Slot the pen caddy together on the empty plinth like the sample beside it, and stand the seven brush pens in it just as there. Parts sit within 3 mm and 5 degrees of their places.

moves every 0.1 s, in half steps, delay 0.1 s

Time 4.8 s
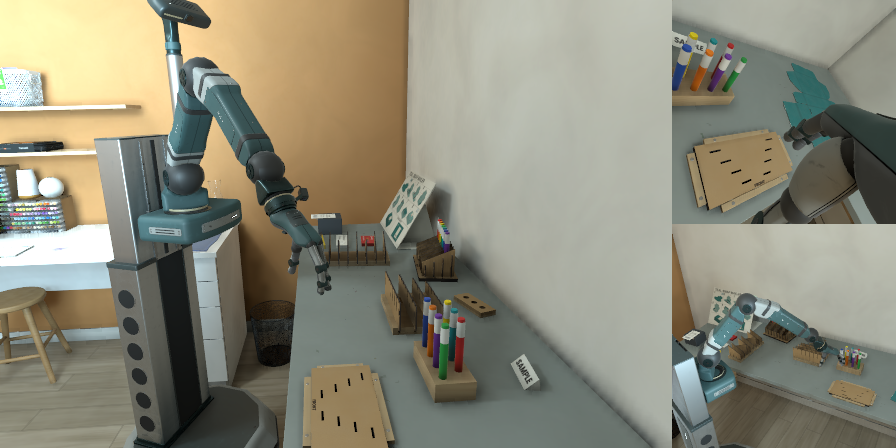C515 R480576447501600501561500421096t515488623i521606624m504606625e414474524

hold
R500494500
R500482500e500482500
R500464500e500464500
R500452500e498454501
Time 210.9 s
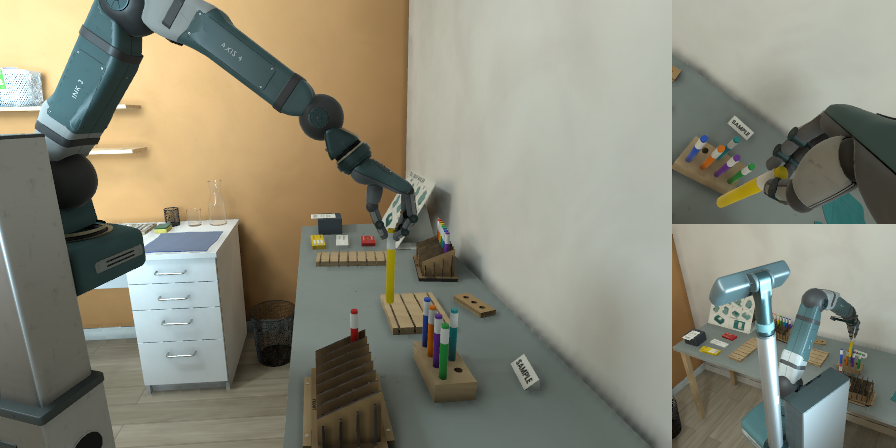C515 R513550431503600500599497488006t514535624i524556625m506557625e408448439

R447580477
R477580488
R492560494
R497530497500500500500
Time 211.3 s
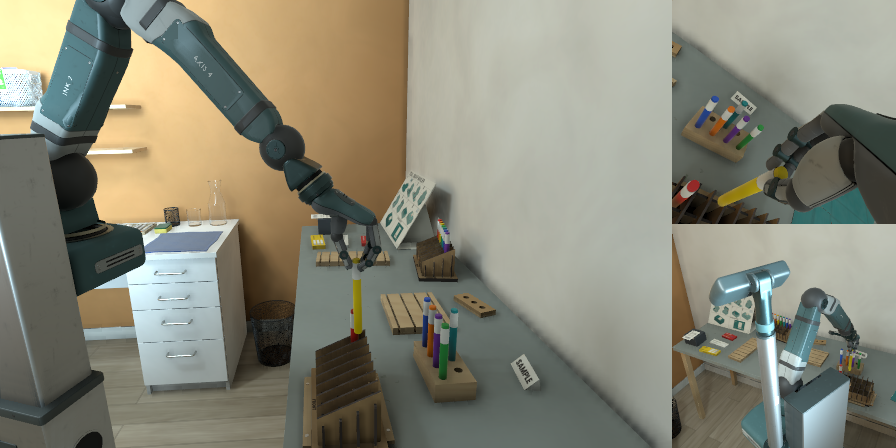C515 R503565427503600500599497484006t514535624i524556625m506557625e412450438

R497510499
hold
hold
R502528499497496503500
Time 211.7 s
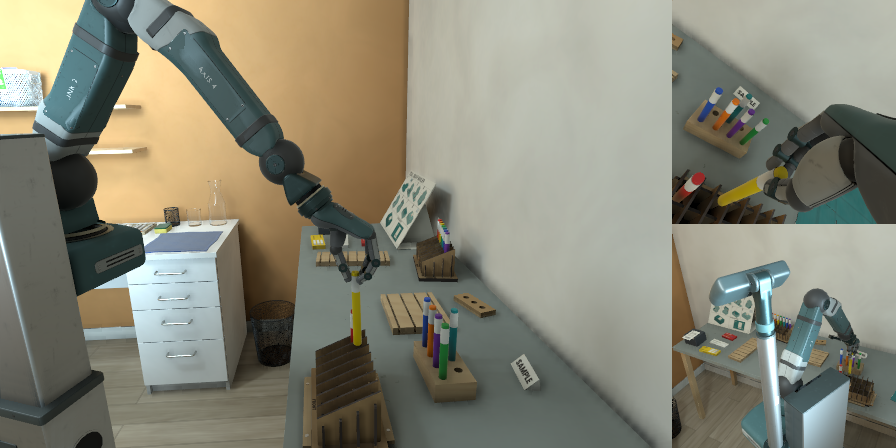C515 R503567427503600499599497484006t514535624i524556625m506557625e413451437

R504560499495494504500
R504584501497496503500
R503590501
R500578500
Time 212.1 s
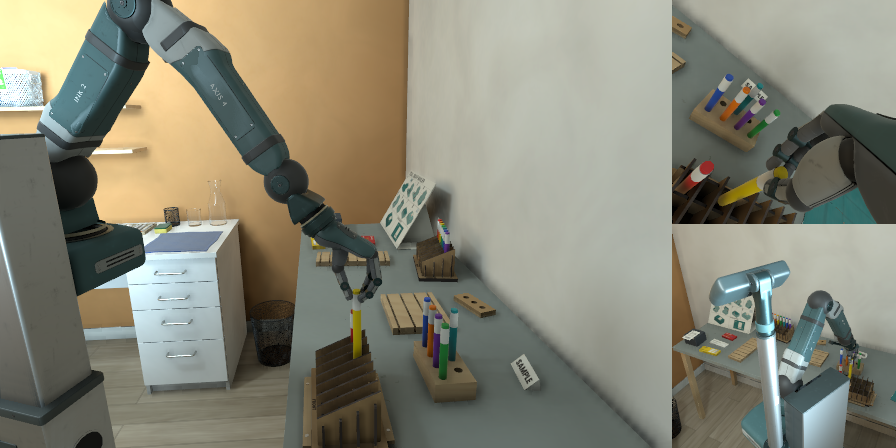C515 R503581427500600497599499487006t514535624i524556625m506557625e424459436

R498558501
R498534501
R500514500t503511497i498494498m500494498
R500508500
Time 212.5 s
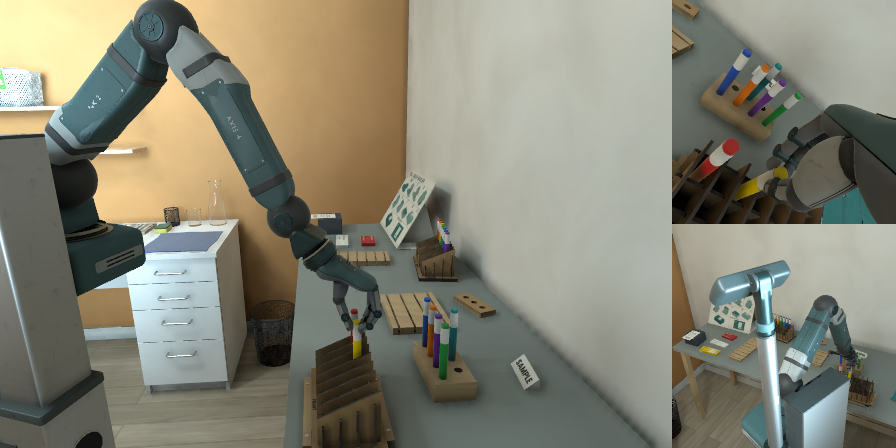C515 R503592427500600497599499487006t514535624i524556625m506557625e429464435

R500508500
Rt502509497i499495498m499495498
Rt502508497
Rt502510497
Ri498494498
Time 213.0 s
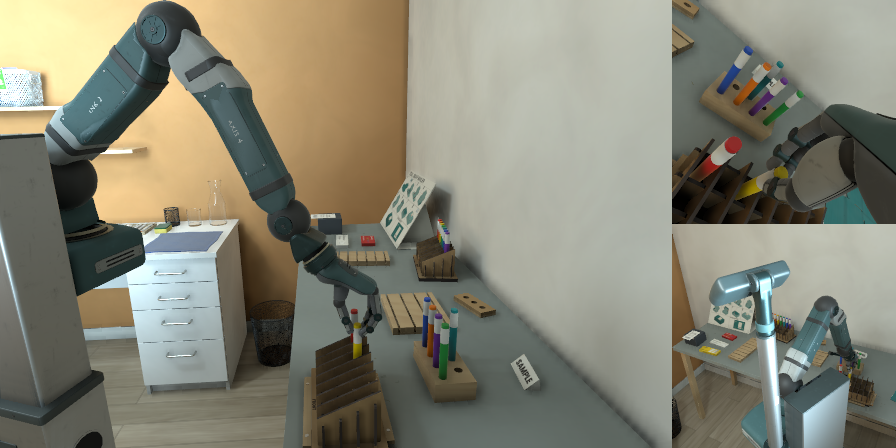C515 R503593427501600497599499487006t515535624i524557625m506557625e430465435

Rt502509498i499496499m500496498
R498504501t501503499i500499499m500499499
R498506501t500499500i500501500m500501500
Rt500496500i500503500m500503500
Rt500495500i500505500m500505500
R500502500
Rt500499500i500504500m500505500
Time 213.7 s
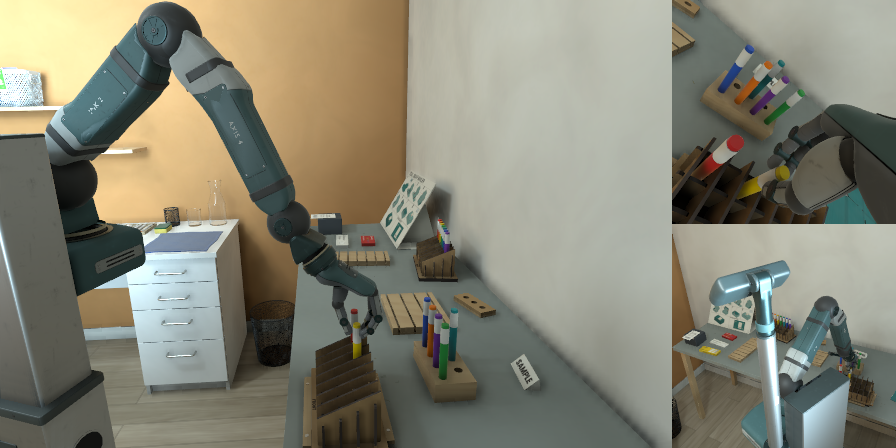C515 R503594427501600497599499487014t515531624i524560625m506561625e430465435

Rm500503500
hold
hold
hold
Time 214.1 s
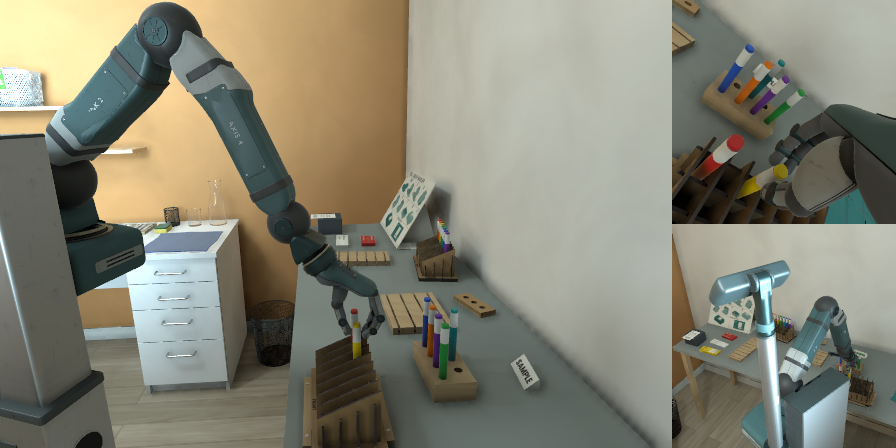C515 R503594427501600497599499487019t515530624i524563625m506564625e430465435

Rt500499500
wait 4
R499494503503504501500
R497490503504506501500t500505500i500496500m500495500
R497494503504504501500
